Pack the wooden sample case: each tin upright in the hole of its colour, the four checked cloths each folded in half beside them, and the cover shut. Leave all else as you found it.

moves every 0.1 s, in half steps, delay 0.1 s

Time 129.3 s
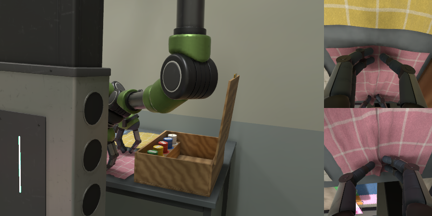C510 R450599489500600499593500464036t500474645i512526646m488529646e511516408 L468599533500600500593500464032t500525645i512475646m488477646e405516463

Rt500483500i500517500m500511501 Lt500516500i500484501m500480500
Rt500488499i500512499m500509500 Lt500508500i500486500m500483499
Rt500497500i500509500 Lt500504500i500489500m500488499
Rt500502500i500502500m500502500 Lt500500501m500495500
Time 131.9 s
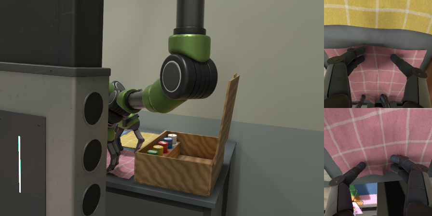C510 R450599489500600499593500464056t500463645i512536647m488536647e511516408 L468599533500600500593500464057t500537645i512463646m488462646e405516463

Lm500501500
Li500497501
Li500499501
Li500500501
Ri500504500 Lm500501500
Rm500503500 Li500501500
hold
Li500502500
Rm500502501
Li500503500m500501500
hold
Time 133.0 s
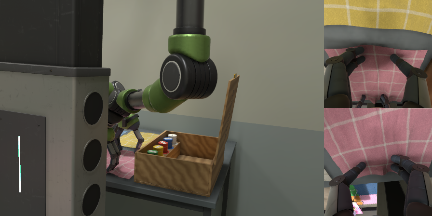C510 R450599489500600499593500464057t500463645i512539647m488536647e511516408 L468599533500600500593500464058t500537645i512461647m488463647e405516463

Ri500502500 Li500504500
Lm500502500
R498504495i500500501 L500502496i500505500
R498500495 L500498496
R498492495i500499500 L500492496i500505500
R498486495i500499500m500502500 L500486496i500504500m500499500
R501484494501498498500i500498499m500500499 L498484495500496500500i500499500m500499500
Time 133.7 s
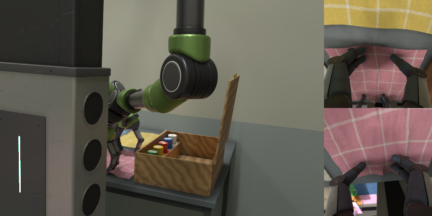C510 R450598489500600499593500464058t500463645i512538647m488538647e511516408 L468599533500600500593500464055t500537645i512466647m488465647e405516462

R506486490501494498500m500498499 L496486495499490502500
R511490488499492497500 L494490494501484503500
R514496487500490496500 L494496494501480503500
R516502488500490496500 L492502493501480503500
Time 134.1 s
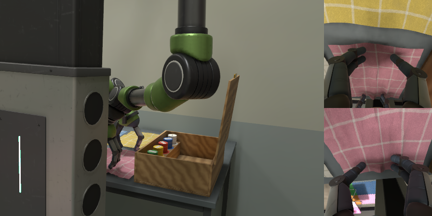C510 R452596488500600499594499467056t500463645i512536646m488537646e512516406 L467596533499600500595501470056t500537645i512465647m488464647e404516460

R513508489500490496500 L492508493501480503500
R510514490499492497500 L494512494
R505516491 L496514495500492500500
L497512496500496500500
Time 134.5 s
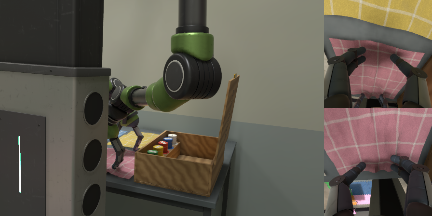C510 R455597487502600500596498472056t500463645i512536646m488536646e512516405 L466597532498600500598502480056t500537645i512465647m488464647e403517459

R497508496
hold
hold
hold
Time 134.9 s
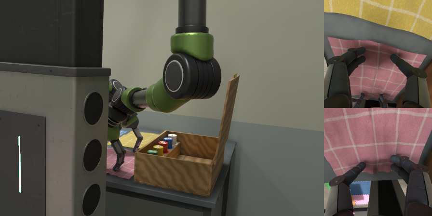C510 R455598486502600499596498473056t500463645i512536646m488536646e512516405 L466598532498600500598502481056t500537645i512465647m488464647e403517459

L500504496
R496504495
R496506495 L500506496
R496508495 L499508497
R497510496 L499510497
R497510496i500500501 L499510497
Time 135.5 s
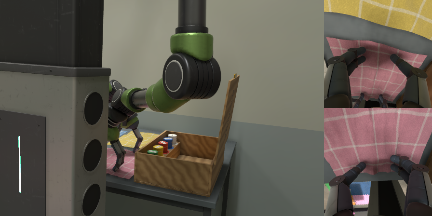C510 R455599486502600499596498473056t500463645i512536646m488536646e512516406 L466599532498600500598502481056t500537645i512465647m488464647e403516459

R497510498 L500510496502500501500
R495508497 L500508496
R495508497 L500508496
R497510496t500499500
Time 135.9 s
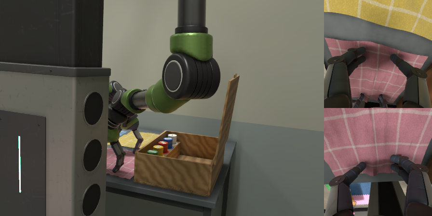C510 R455599487502600500596498473055t500464645i512536647m488536646e512516406 L466599532498600501598502481055t500537645i512465647m488464647e403516459

L499508497t500501501
hold
R497508496t500498501
R497508496499502497500t500497501i500500499
Lt500502501
hold
Lt500503501
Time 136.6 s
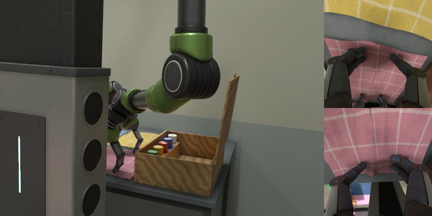C510 R455599486502600500596498472055t500464645i512536646m488536646e512516406 L466599532499600500598501481055t500536646i512464647m488464647e403516459

Rt500507500i500492500m500492500 Lt500492500i500508500m500508500
Rt500511500i500488500m500488500 L497510496t500488500i500512500m500512500
Rt500512500m500488500 Lt500488500i500512500m500512500
Rt500501500i500500501m500499500 Lt500494499i500503499m500503499
Rt500512497i500494498m500493498 Lt500482495i500510497m500510497
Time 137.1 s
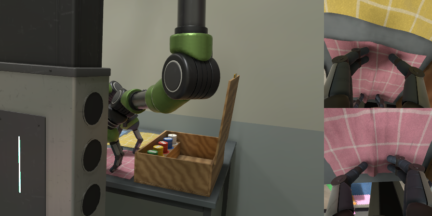C510 R454599487501600500596499472039t500469646i512526646m488526646e511516406 L467599532499600500598501480040t500532646i512475647m488475647e403516459

Rt500522493i500486496m500486496 Lt500473491i500517495m500516495
Rt500528490i500480494m500481494 Lt500501500i500501501m500501501
Rt500521492i500484495m500484495 Lt500500501i500501501m500501501
Rt500511497i500489498m500489498 Lt500494499i500506499m500506499
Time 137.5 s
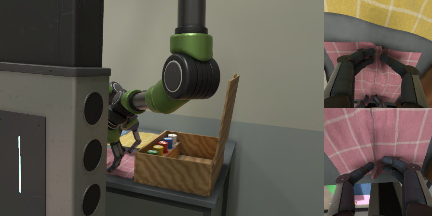C510 R455600487502600499596498472003t500491638i512512642m488512642e511516406 L466600533498600500598502481017t500518642i512485644m488484644e403517459

Rt500501503i500497501m500497501 Lt500488497i500509498m500510498
Rt500497504i500500502m500500502 Lt500492498i500507499m500507499
Rt500495504i500501502m500501502 Lt500499501i500502501m500502501
Rt500495503m500502502 Lt500503502
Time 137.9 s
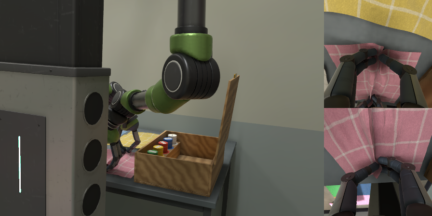C510 R455600487502600499596498472000t500493640i512509643m488508643e511516406 L466600532498600501598502481002t500510641i512490644m488491644e403516459

Rt500495503i500502502m500503502 Lt500504503i500499502m500498502
hold
Rt500497502i500503502m500503502 Lt500503502i500498501m500497501
Li500498501m500498501
Lt500503502m500498501
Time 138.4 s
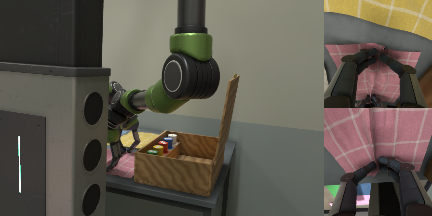C510 R455600487502600499596498472005t500488644i512510645m488510645e511516406 L466600532498600501598502481005t500512643i512490645m488490645e403516459

Lt500504502m500498501
hold
Rt500497501 Li500498501
Rm500503501
Lm500498501
Rt500492502i500507502m500508502 Lt500509502i500493502m500493502
Rt500484502i500517502m500517502 Lt500517502i500483502m500483502
Rt500479501i500523501m500522501 Lt500522502i500477501m500478501
Rt500480501i500521501m500521501 Lt500521502i500478501m500479501
Rt500482501i500518500m500518500 Lt500519501i500482500m500482500
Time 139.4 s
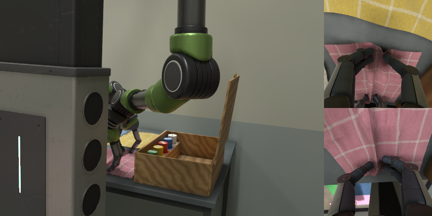C510 R455600487502600499596498472033t500475645i512525646m488525646e511516406 L466600532498600501598502481031t500524644i512475646m488476646e403516459

Rt500486501i500513500m500513500 Lt500517501i500487500m500486500
Rt500488500i500510499m500510499 Lt500517501i500491500m500490500
Rt500489501i500503500m500506500 Lt500516501m500495500
Rt500496501m500503500 Lt500515501m500502500
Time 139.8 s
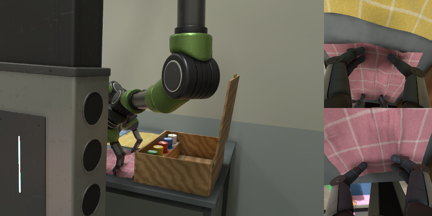C510 R455600487502600499596498472058t500465645i512540646m488539646e512516406 L466600533498600501598502481054t500533644i512462646m488461646e403516459

Rt500507500i500493500m500493500 Lt500500501i500501500
Rt500517497i500486499m500485499 Lt500490499i500508499m500508499
Rt500525493i500480497m500479497 Lt500482497i500514499m500513499
Rt500495501i500500501m500499501 Lt500480495i500516498m500514498
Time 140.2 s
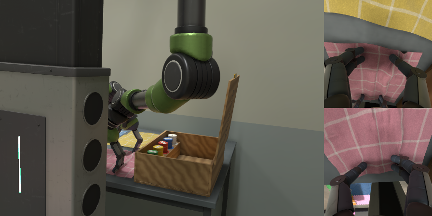C510 R455600487502600499596498472042t500474644i512533646m488533646e512516406 L466600532498600501598502481050t500531644i512463646m488465646e403516459

Ri500504501 Lt500488498i500513499m500510499
Rt500484504i500508502m500509502 Lt500497501
Rt500490502i500508501m500508501 Lt500501502i500507500
Rt500491502m500507501 Lt500502502i500505500m500500501
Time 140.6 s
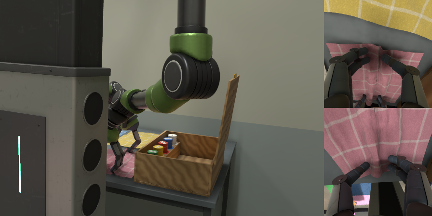C510 R455600487502600499596498472044t500471644i512532647m488531646e512516406 L466600533497600501598503481026t500516642i512471645m488476645e403516459

Rt500490501i500505500m500506501 Lt500503502i500504501m500499501
Rt500489501 Lm500498501
Rt500489501 Lt500503502
Rt500490501i500498500 Li500504500
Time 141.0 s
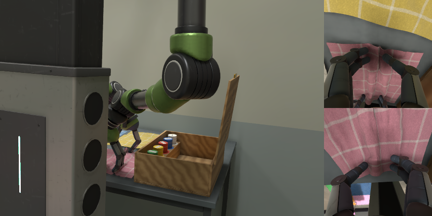C510 R455599487502600500596498472052t500467645i512537647m488534647e512516406 L466600532497600501598503481029t500519644i512471646m488475646e403516459

hold
Ri500497500
hold
Rt500493502
Rm500503500 Lt500503501i500503500
Lm500499501
hold
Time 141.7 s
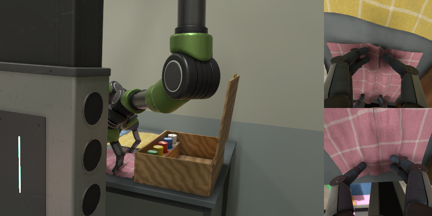C510 R455599487502600500596498472054t500465646i512534647m488536647e512516406 L466600532497600501598503481029t500518644i512471646m488474646e403516459

Rm500498500
Rm500497500
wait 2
R496512495500500500500 L500510496499500497500
L500510496498500495500
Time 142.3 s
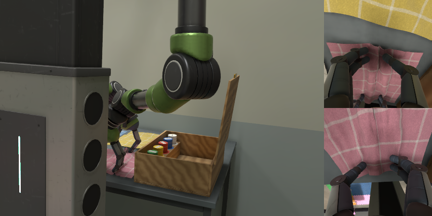C510 R455599487501600500596499472053t500464646i512534647m488535647e512516406 L466600532497600501598503481029t500518644i512470646m488474646e403516459

R497514496t500493500m500498499
hold
hold
Rt500494500m500498500
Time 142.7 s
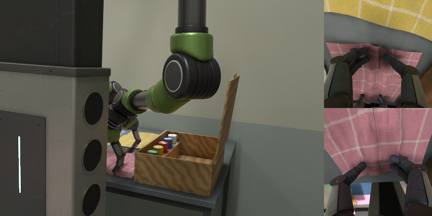C510 R455600487501600500596499472053t500464645i512534646m488535646e512516406 L466600532499600501598501481031t500520645i512470646m488473646e403516459

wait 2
Rt500507500i500492500m500492500 Lt500496499i500508499m500504499
Rt500504500i500497500m500497500 Lt500488495i500515497m500511497
Rt500514497i500489498m500489498 Lt500479491i500522495m500518495
Rt500524493i500480495m500481496 L500510496t500481491i500524494m500517495
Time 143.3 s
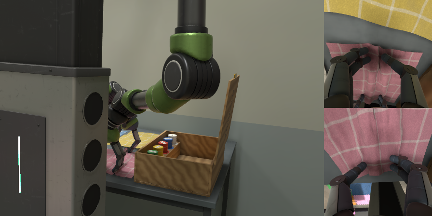C510 R455600487501600500596499472050t500467645i512534646m488534646e512516406 L466600533499600501598501481013t500509641i512475645m488483644e403517459

Rt500525492i500477494m500479495 Lt500489495
Rt500518494i500477495m500481496 Lt500499501i500508499m500503500
Rt500511497i500484497m500486497 Lt500503504i500503501m500499502
Rt500503501i500493500m500491500 Lt500505504i500500501m500497502
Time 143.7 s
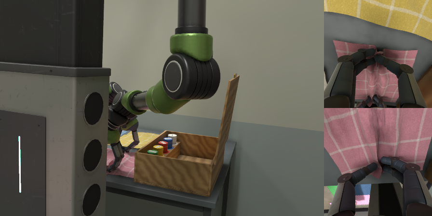C510 R455601487501600500596499472001t500493637i512510641m488513642e511516406 L466600533499600500598501481000t500502639i512487644m488489643e403517459

Rt500497504i500499502m500498502 Lt500506504i500499501m500497502
Rt500494505i500502503m500502503 Lt500505503i500499501m500496502
Rt500494504i500503503m500503503 Lt500504503i500498502m500496502
Rt500495503i500503503 Lt500504502i500497502m500495502
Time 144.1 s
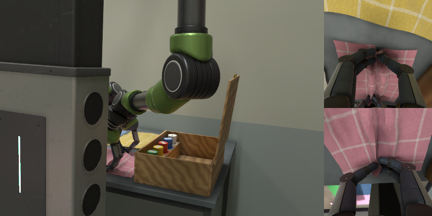C510 R455600487501600500596499472003t500489642i512509643m488510643e511516406 L466600532499600500598501481003t500508643i512487644m488488644e403516459

Ri500504502m500504502
Rt500496502i500504502m500504502 Lt500503502
Lt500503502i500497502
Rt500498502i500503502m500503502 Lt500502501i500498501m500497501
Rt500505499i500497500m500497500 Lt500494497i500504499m500504499
Rt500514494i500491497m500490497 Lt500486493i500511496m500511496
R498508495t500519490i500486494m500486494 Lt500481489i500515494m500515494
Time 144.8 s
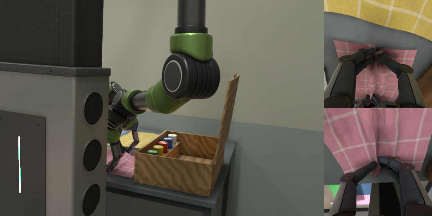C510 R455600487501600500596499472000t500493642i512508644m488509644e512516406 L466600533499600500598501481000t500504641i512487644m488489644e403516459

Ri500486494m500486495 Lt500485491i500515494
Rt500513493 Lt500486492
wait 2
R496502495m500488495 L500502496
R496498495500500500500t500514493 L500498496
R496490495 L500490496498502499500
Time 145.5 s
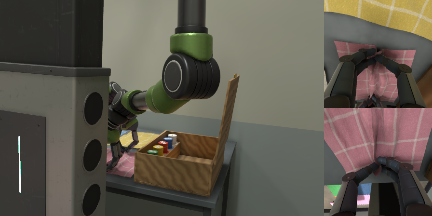C510 R455600487501600500596499472000t500495641i512506644m488507644e512516406 L466600532499600500598501481000t500502641i512488644m488490644e403517459

R498482495500498500500i500487494m500488495 L500482496
R498476495 L500476496501502498500i500515494m500512495
R498476495500498500500i500486494m500487494 L500476496
R496476495 L499476497500502500500
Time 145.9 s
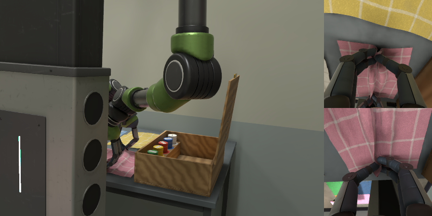C510 R455596487501600500596499473000t500495641i512506644m488506644e512515405 L466596532500600500598500480000t500502641i512488644m488490644e402517458

R496476495 L499476497
R497476496500498500500t500515492 L499476497500502500500
R497476496 L500476496
R497480496 L500480496
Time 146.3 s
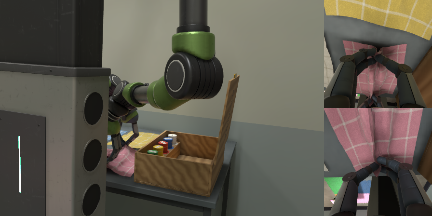C510 R455592487500600500597500474000t500495641i512506644m488506644e513515404 L466592533500600500598500479000t500502641i512488644m488490644e402517457

R496486495 L500486496
R496492495 L499492497500502500500
hold
hold
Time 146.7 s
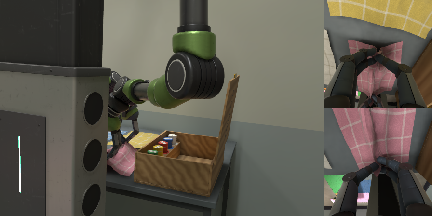C510 R455589487500600500597500474000t500495641i512506644m488506644e513515403 L466589532500600500598500479000t500502641i512488644m488490644e402517457

hold
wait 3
R496494495 L500494496
R497484496 L500484496
R497470496 L500468496499502497500
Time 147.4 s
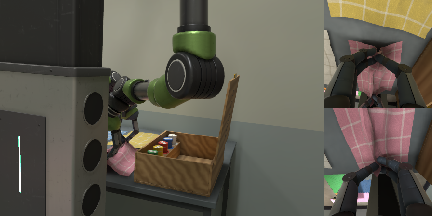C510 R455589487500600500597500474000t500495641i512506644m488506644e513515403 L466589533500600500598500478000t500502641i512488644m488490644e402517457

R497458496499500497500 L502458497
R496452495500500496500 L502452497499504497500
R496448495 L504448497499504497500
R496448495500500496500 L504448497499504497500
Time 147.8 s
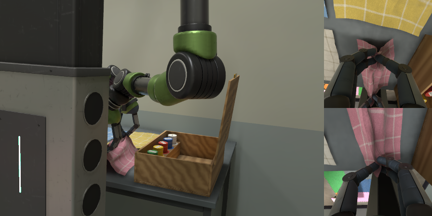C510 R455581487501600500597499474000t500495641i512506644m488506644e514515402 L467581533502600500597498477000t500502641i512488644m488490644e401517456

R497448496 L504448497499504497500
R500448496498500495500 L508448498499504497500
R505450496 L511450497499504497500
R510452494497502494500 L517452494498504495500
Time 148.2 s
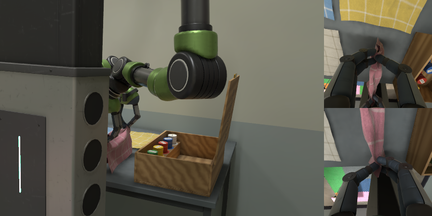C510 R455572487503600500597497474000t500495641i512506644m488506644e514515402 L468572533503600499597496475000t500502641i512488644m488490644e402517457

R515454494498504492500 L523454492498504492500
R518456492497504489500 L527456492498504492500
R521458491497504489500 L530458491498502492500
R523460492497502489500 L533458491498502492500
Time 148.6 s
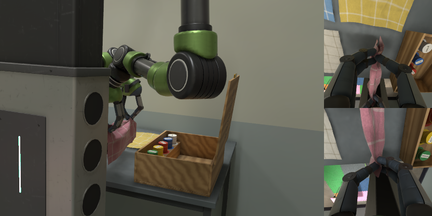C510 R459564486507600498596493473000t500495641i512506644m488506644e514515402 L471564532507600498596492473000t500502641i512488644m488490644e403517458

R523462492497502489500 L531460490496502491500
R518468492498502492500 L527466492498504492500
R514476492498502492500 L520474493498502492500
R507486492498502495500 L513486493
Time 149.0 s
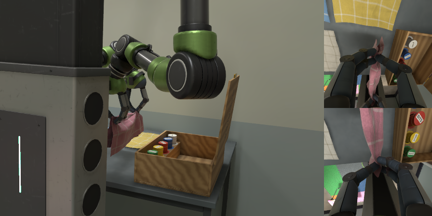C510 R463557486512599497595488472000t500495641i512506644m488506644e514515402 L477557531512599496595487471000t500502641i512488644m488491644e404516460

hold
hold
hold
hold
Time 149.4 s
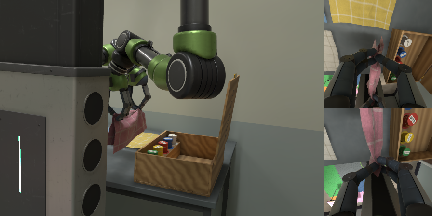C510 R464556485513599496595486471000t500495641i512506644m488506644e514515402 L478556531514599495595486472000t500502641i512488644m488491644e404516460

hold
hold
R493504496 L500506496
hold
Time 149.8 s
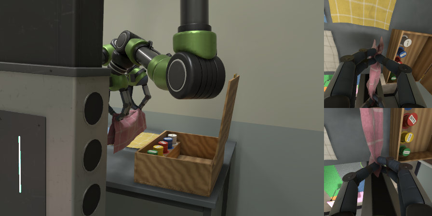C510 R464556485513599496595486471000t500495641i512506644m488506644e513515402 L478556531514599495595485472000t500502641i512488644m488491644e404516460

hold
hold
hold
hold
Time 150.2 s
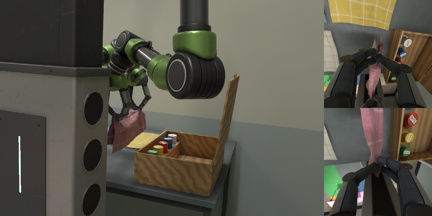C510 R464556486513599496595486471000t500495641i512506644m488506644e513515403 L478556531514599495595485472000t500502641i512488644m488491644e404516460

R504498493499502497500 L508498493501502498500
R513492489498502495500 L519490490499502497500
R527482485498502492500 L533480486499504493500
R537476482497504489500 L544474483499504490500
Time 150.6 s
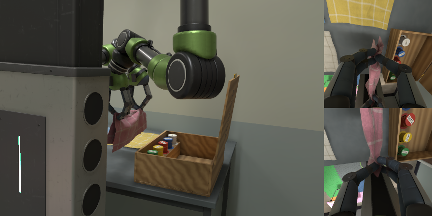C510 R466554485515599495594484471000t500495641i512506644m488506644e514515402 L481554530515599495594484471000t500502641i512488644m488491644e404516461

R545474481496504486500 L554472482497504489500
R550474480496504486500 L557474479497504489500
R551480478495502488500 L560478478497504489500
R554486477497502489500 L561484477497502489500
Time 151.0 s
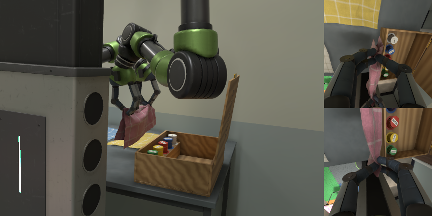C510 R475549482521597493592478469000t500495641i512506644m488506644e514514399 L490549527521597493592478469000t500502641i512488644m488491644e407516463

R556492474497502489500 L564490476
R558496473496502491500 L565496474498500492500
R558500473498500492500 L566500472498500492500
R558504473498500492500 L565502474498500492500
